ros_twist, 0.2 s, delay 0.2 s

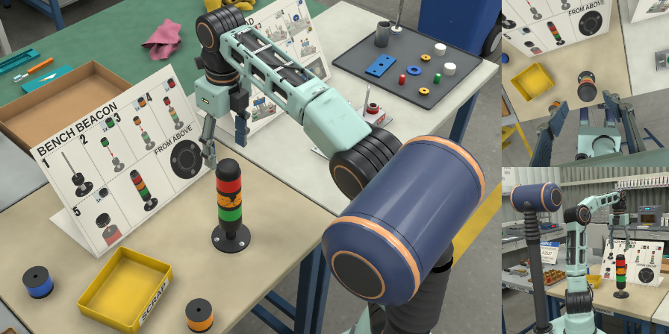R 444 132 302, 0 1 -100, 30 -95 -1, 80. Base. Camera -315 522 1100, 61 -36 -71, -51 -86 0

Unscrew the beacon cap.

twist: {linear: {x: 0.021, y: -0.019, z: -0.032}, angular: {x: 0.01, y: 0.00, z: -0.41}}
gripper: {position: 0.080}
cmd_vel: {linear: {x: 0.000, y: 0.000}, angular: {z: 0.00}}
